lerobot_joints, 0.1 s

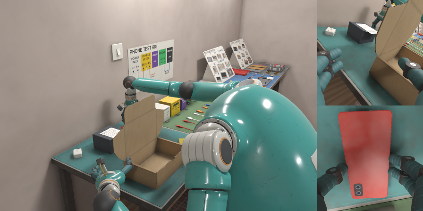R joints 95 39 -46 47 65 -96 34, 676 -230 25, 1 -1 -100, 98 -20 2, 64, tips 0 -44 145, 12 37 147, -12 37 146. L joints 2 34 24 136 98 -53 60, 399 218 113, 61 -78 -15, -72 -63 29, 90, tips 0 54 145, 12 -53 147, -12 -53 147. Torso joints 401. Base. Camera -161 790 630, 51 -78 -35, -84 -54 -1
{"right_j1.pos": 94.8, "right_j2.pos": 39.0, "right_j3.pos": -46.2, "right_j4.pos": 46.6, "right_j5.pos": 65.4, "right_j6.pos": -95.8, "right_j7.pos": 34.5, "right_grip.pos": 51, "right_thumb_x.pos": 0.0, "right_thumb_y.pos": -44.4, "right_thumb_z.pos": 144.9, "right_index_x.pos": 11.5, "right_index_y.pos": 37.1, "right_index_z.pos": 146.6, "right_middle_x.pos": -11.5, "right_middle_y.pos": 36.7, "right_middle_z.pos": 146.3, "left_j1.pos": 1.9, "left_j2.pos": 34.5, "left_j3.pos": 23.6, "left_j4.pos": 135.5, "left_j5.pos": 98.3, "left_j6.pos": -52.6, "left_j7.pos": 60.3, "left_grip.pos": 71, "left_thumb_x.pos": 0.0, "left_thumb_y.pos": 54.2, "left_thumb_z.pos": 145.4, "left_index_x.pos": 11.5, "left_index_y.pos": -52.9, "left_index_z.pos": 147.0, "left_middle_x.pos": -11.5, "left_middle_y.pos": -52.9, "left_middle_z.pos": 147.0, "t1.pos": 400.7, "forward.pos": 0.0, "left.pos": 0.0, "turn_left.pos": 0.0}

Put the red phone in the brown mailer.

{"right_j1.pos": 96.4, "right_j2.pos": 39.7, "right_j3.pos": -45.6, "right_j4.pos": 47.5, "right_j5.pos": 65.7, "right_j6.pos": -98.1, "right_j7.pos": 34.9, "right_grip.pos": 39, "right_thumb_x.pos": 0.0, "right_thumb_y.pos": -27.1, "right_thumb_z.pos": 142.9, "right_index_x.pos": 11.5, "right_index_y.pos": 25.0, "right_index_z.pos": 144.6, "right_middle_x.pos": -11.5, "right_middle_y.pos": 25.6, "right_middle_z.pos": 144.6, "left_j1.pos": 1.8, "left_j2.pos": 34.4, "left_j3.pos": 23.6, "left_j4.pos": 135.5, "left_j5.pos": 98.3, "left_j6.pos": -52.6, "left_j7.pos": 60.2, "left_grip.pos": 72, "left_thumb_x.pos": 0.0, "left_thumb_y.pos": 54.5, "left_thumb_z.pos": 145.6, "left_index_x.pos": 11.5, "left_index_y.pos": -53.3, "left_index_z.pos": 146.9, "left_middle_x.pos": -11.5, "left_middle_y.pos": -53.3, "left_middle_z.pos": 146.9, "t1.pos": 400.9, "forward.pos": -0.1, "left.pos": 0.1, "turn_left.pos": 0.0}
